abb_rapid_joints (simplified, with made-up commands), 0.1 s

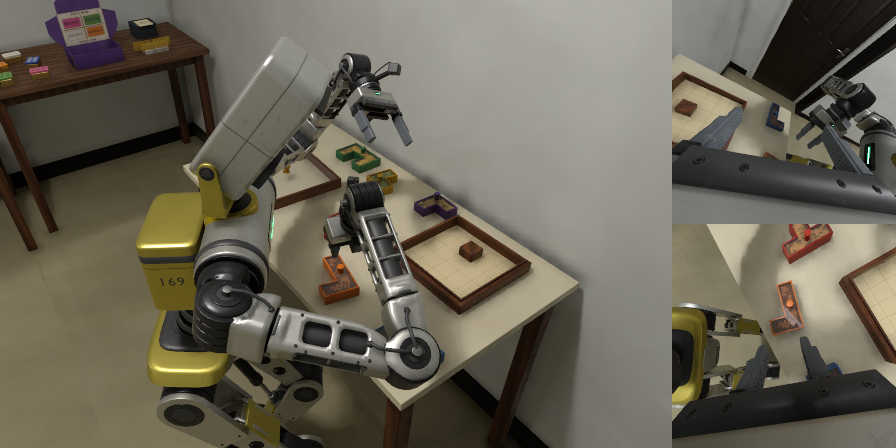R joints 77 13 -63 122 -88 91 0, 259 64 198, -12 41 -90, 96 29 0, 44. L joints 41 63 8 115 -59 89 7, 364 244 367, 32 -82 -48, -77 -52 38, 110. Torso joints 340. Base. Camera 208 -778 917, 3 79 -61, 100 -4 -1
T_ROB_R: MoveAbsJ [76.9,13.3,-63.1,122.4,-88.4,91.3,-0.3], v10, fine, tool0;
T_ROB_R: g_MoveTo 44.1;
T_ROB_L: MoveAbsJ [41.5,63.3,8.3,115.1,-58.9,88.9,6.8], v10, fine, tool0;
T_ROB_L: g_MoveTo 110.0;
Set_torso [340.2];
Set_base [0.0,0.0,0.0];

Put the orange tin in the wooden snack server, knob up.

T_ROB_R: MoveAbsJ [74.5,7.1,-69.5,117.3,-96.0,87.1,-0.3], v400, fine, tool0;
Set_base [-0.1,0.0,0.0];
